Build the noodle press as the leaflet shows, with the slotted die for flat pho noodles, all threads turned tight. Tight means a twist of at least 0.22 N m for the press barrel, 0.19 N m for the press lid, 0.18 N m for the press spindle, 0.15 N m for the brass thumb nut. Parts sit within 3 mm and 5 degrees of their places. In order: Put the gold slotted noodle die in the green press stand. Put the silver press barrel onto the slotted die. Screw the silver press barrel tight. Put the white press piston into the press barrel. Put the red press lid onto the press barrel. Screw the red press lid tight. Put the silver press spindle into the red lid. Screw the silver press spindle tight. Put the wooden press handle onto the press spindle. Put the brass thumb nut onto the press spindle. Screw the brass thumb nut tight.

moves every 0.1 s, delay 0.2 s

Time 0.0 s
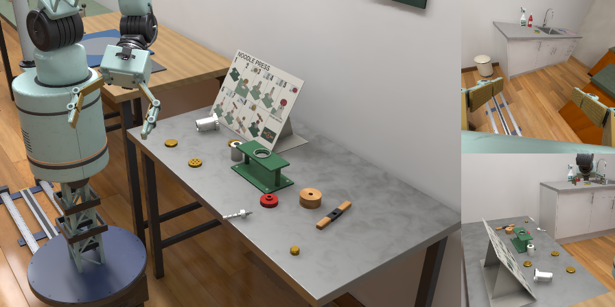C530 R423665557483554418402488513176e422502640

hold
R502502504501501499500
R506505511502503498492
R511509522504506496500
R516514532505508494492
R521518541507512492500
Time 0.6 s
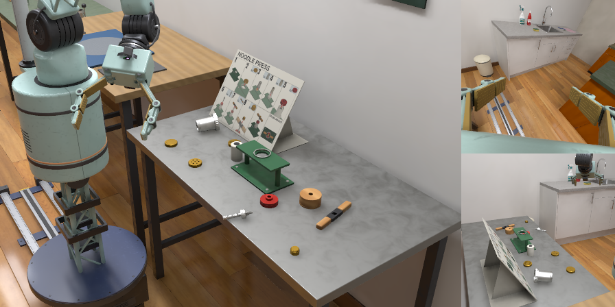C530 R424666560482556419402490515168e423502641

R525522549509515490493
R528523554511517487500
R528524556512518486492
R529525556513519485500
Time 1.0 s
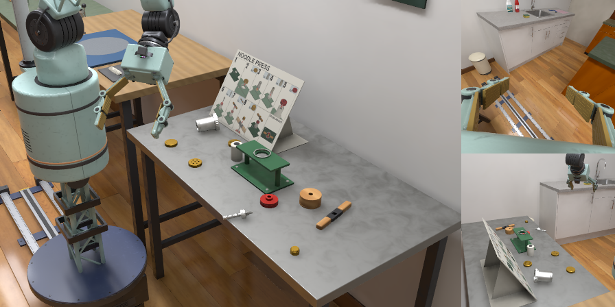C530 R433673578476565428405500532153e431503650

R529526556514520484492
R529525556514522483500
R528525556514522483492
R529525556514523484500
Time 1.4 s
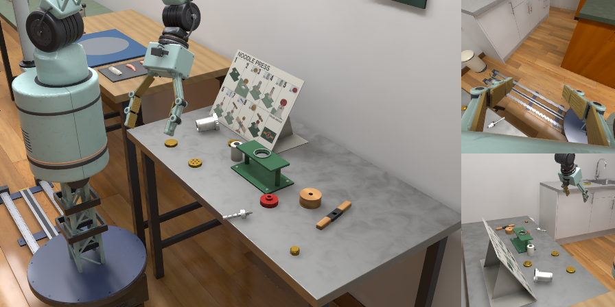C530 R444683601473579445419512558137e436503660

R528525556515523485493
R529525555515524485500
R529525556514524485492
R529525556513524486500
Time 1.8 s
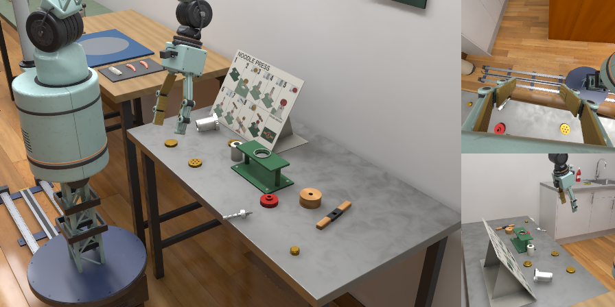C530 R456693624477591466445516582122e440504665

R529524556512524487492
R529525555512523488500
R528525555511523489493
R528525556510522490500
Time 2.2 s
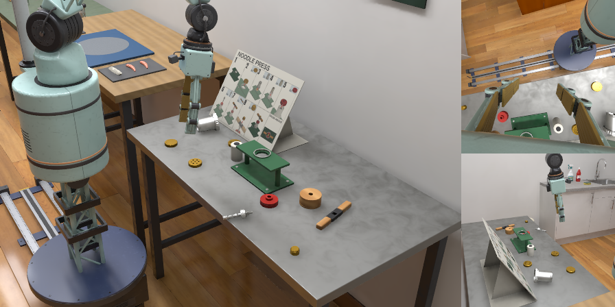C530 R468703647485598485479512597106e446507669

R528524556508521491492
R528524556506514489500
R528525555504503486492
R528525555502496483500
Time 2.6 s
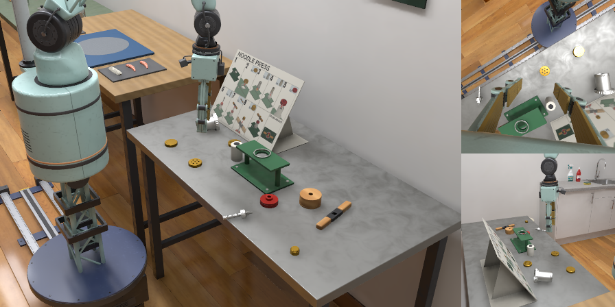C530 R480713670495600496509504599091e456513676

R527524554500491482494
R526523555499491483500
R525520551502491484497
R520516538503492487500
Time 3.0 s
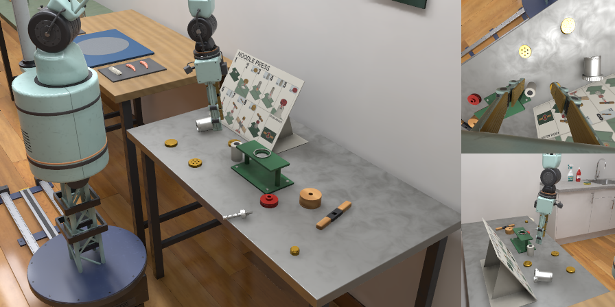C530 R491723692516599497503502600077e466520692

R516512530503494490500
R510507518503496493500
R505504509
R502502503502499498500
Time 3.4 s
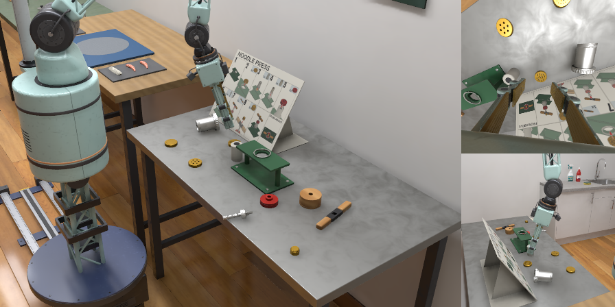C530 R498729706530595500494502600074e475530706

hold
hold
hold
hold
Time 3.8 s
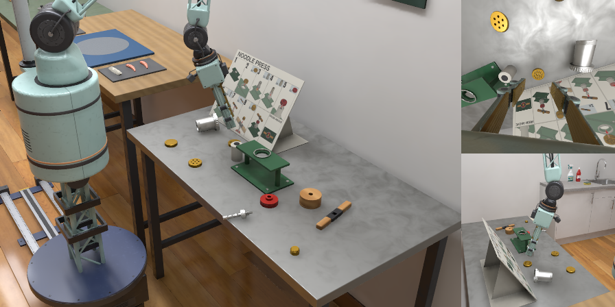C530 R500730709533594502493500600074e477532707

R501509500500500499500
R503519500500500498500
R505528500500500497500
R504530499500500496500
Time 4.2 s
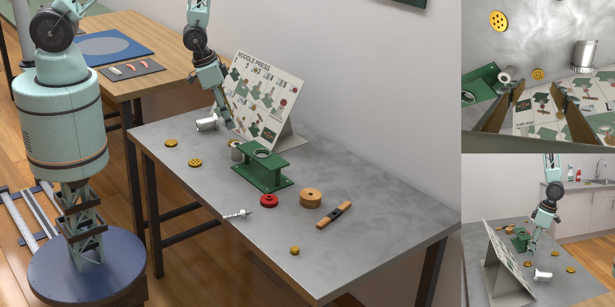C530 R500732709534594503493500600074e478533707

R502523499500500496500
R502514499
R500504500
R500501500
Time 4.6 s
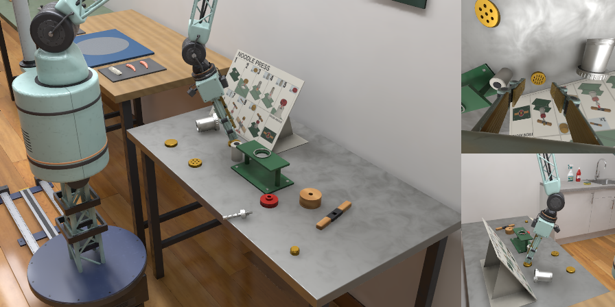C530 R501742708538592503493500600074e489547708

hold
hold
hold
R502505500
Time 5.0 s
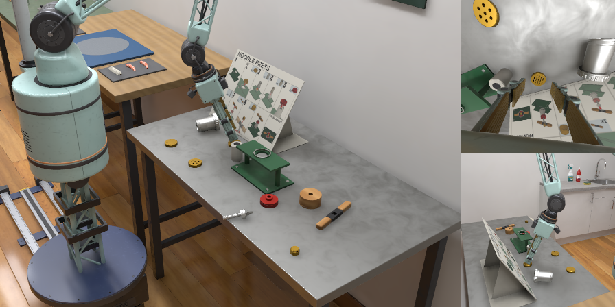C530 R501743708538592503493500600074e490549708

R504510500
R507516500
R507517500
R506515500
R504510500
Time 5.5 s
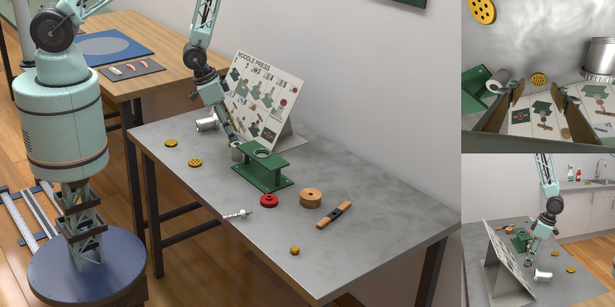C530 R503747708538592503493500600074e493552708

R502505500
R500501500501500500500
hold
R500499500500500500460
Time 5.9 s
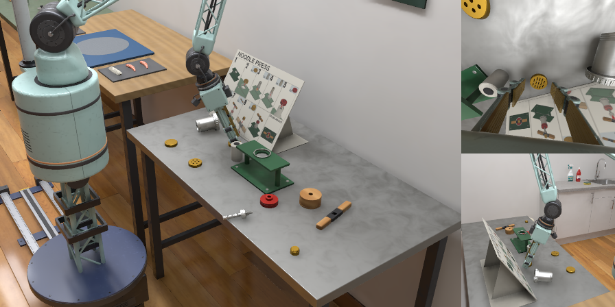C530 R505751708538592503493500600074e496557708

R500500500500500500460
R500501500500500500460
R500501500500500500460
R501500501500500500470
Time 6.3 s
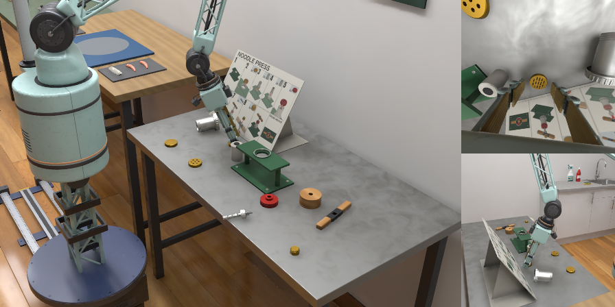C530 R505751709538592503493500600071e496557707

R500500500
hold
hold
R500491500
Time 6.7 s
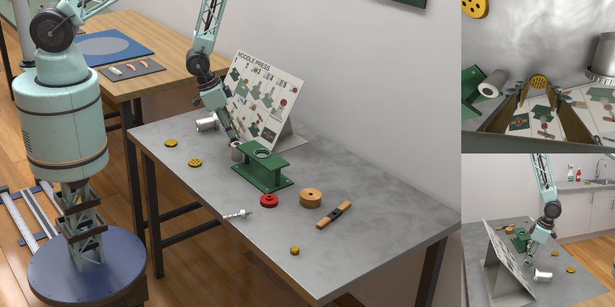C530 R505751708538592503493500600049e496557707

R500482499
R502469494500501500500
R505460487500502499500
R510452477500504499500
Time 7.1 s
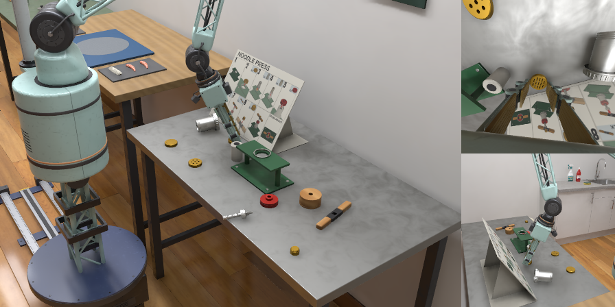C530 R505747708538592503493500600049e493554707

R513448469500506498500
R516452461500508498500
R519457455499508497500
R522471448499509498500
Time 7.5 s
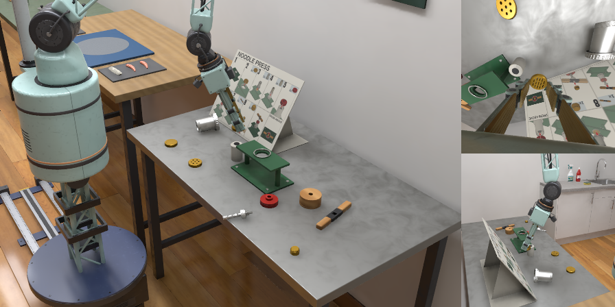C530 R509727698540592501499499600049e480534699

R524484442499510500500
R526497439499511500500
R525504440499511501500
R523510446499509501500
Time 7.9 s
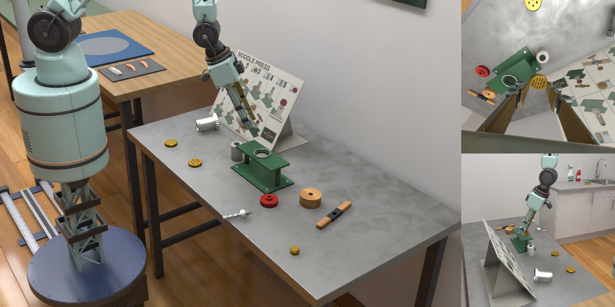C530 R518716676540591496512499599049e468522684

R520513454499508501500
R514517469498505500500
R507519483498503499500
R503515495
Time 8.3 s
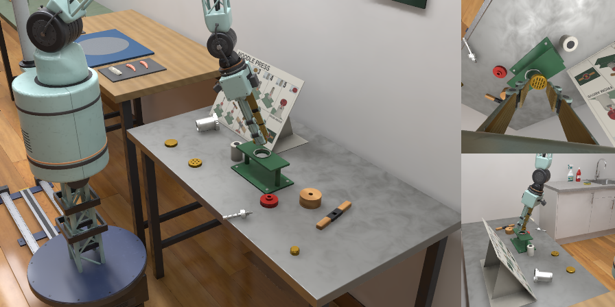C530 R527720655537593492524498597049e469526669

R501508499
hold
R500501501
hold
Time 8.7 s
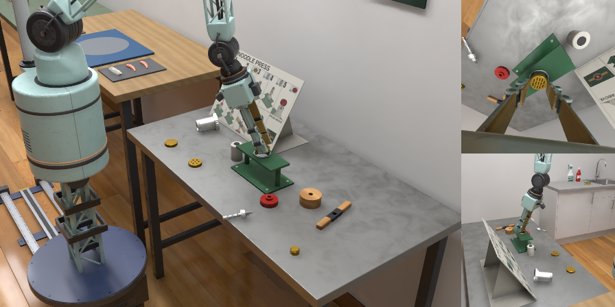C530 R528726652538592490525500597049e473532666

hold
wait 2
R500501501
R499503501500500501500
R499504501
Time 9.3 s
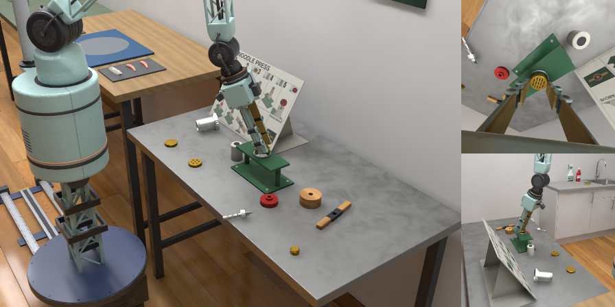C530 R528726652538592490525500597049e474532666

R499503500
R500503500
R500503500
R500503500
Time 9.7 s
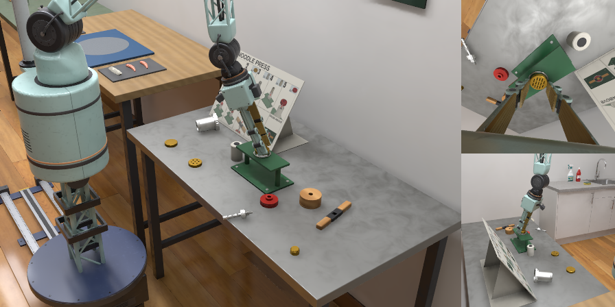C530 R528727652537592490525500597049e475533666

R499502500500500500515
hold
hold
hold
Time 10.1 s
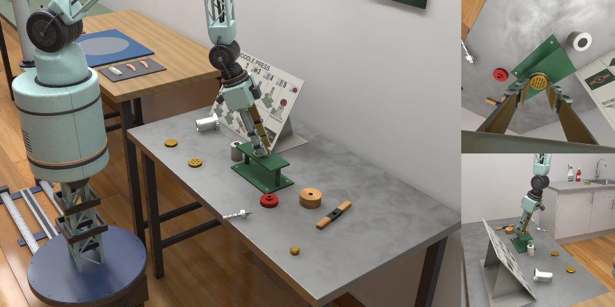C530 R528729652537593490525500597049e476534666

hold
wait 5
R498493502
R495487506
R487485518499500501500
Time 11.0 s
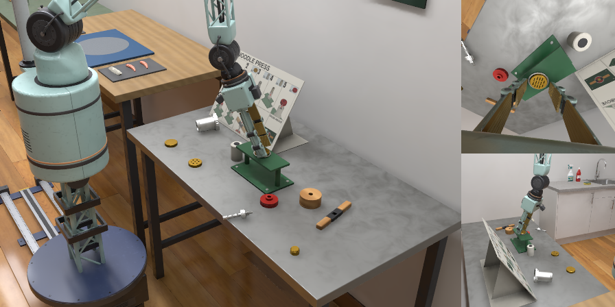C530 R528728652537593490525500597064e476534666

R480490530498500502503
R473492543497500503500
R469492550496499503504
R466493554495498504500
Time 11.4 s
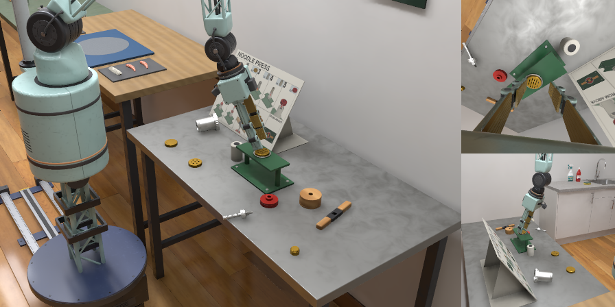C530 R523724659536593489525501597064e472529672

R465495554495497505500
R467497553494496505500
R468497551494495504500
R469499549494494505503
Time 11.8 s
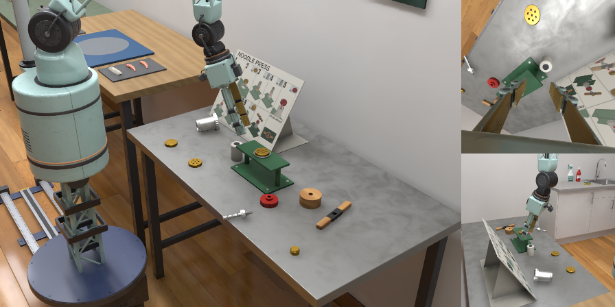C530 R510721680532593484523509597068e471524694

R470500546494494505500
R472502545494494505500
R473503544493493504500
R474504542493493504500
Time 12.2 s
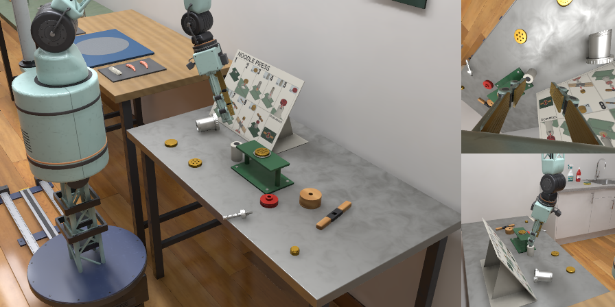C530 R497719700530593477515519597071e467523719

R474506542493493504500
R474507541493493504503
R474508541493493503504
R474510541493493503500
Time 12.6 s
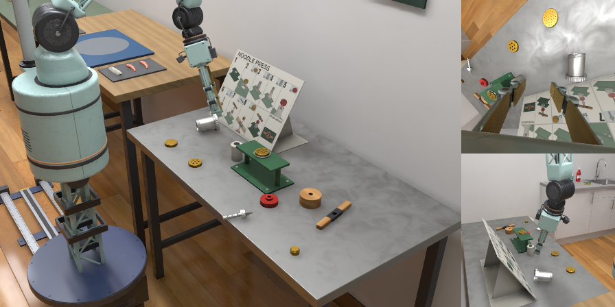C530 R486721718528591470504530595071e463526744

R475512541492493503500
R475514540492493503500
R476516540492494503500
R481518529494495502500
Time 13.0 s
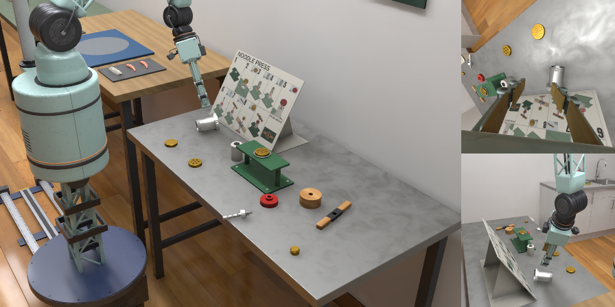C530 R475725734529588462494541591075e455532770

R490520516497497501500
R498517503499499501500
R502510499
R502504499
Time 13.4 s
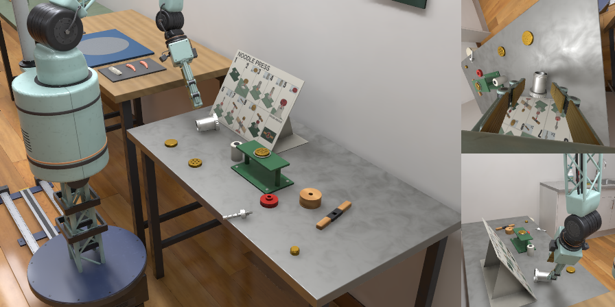C530 R467732747530584455486550586075e448543791

hold
hold
hold
hold
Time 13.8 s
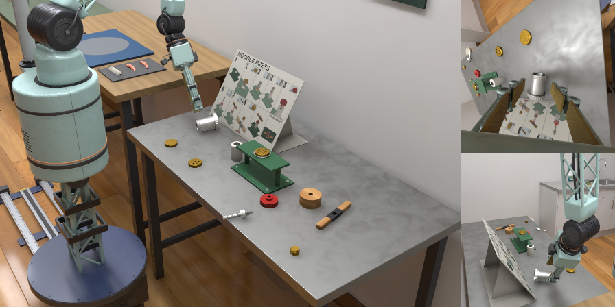C530 R467735747529585455486550586075e450546792

R501501499
R504507497500499500500
R509514493500499499500
R513523489500499499500
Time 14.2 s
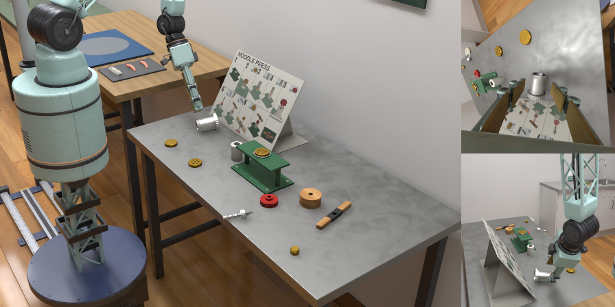C530 R468735746530585456486550586075e450546791

R514527486
R511524488
R507516492501500499500
R503507496
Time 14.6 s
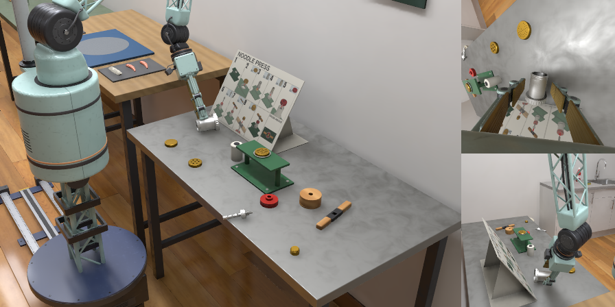C530 R473745742530584456485550585075e459555791

hold
hold
R500500500500499500460
R500501500500499500460
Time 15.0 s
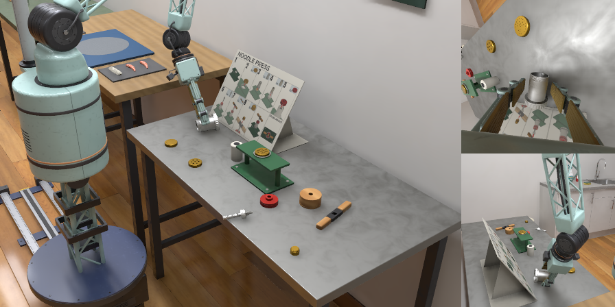C530 R474748740531585457486549586075e463560790

R500500500500500500460
R500500500500500500462
hold
hold
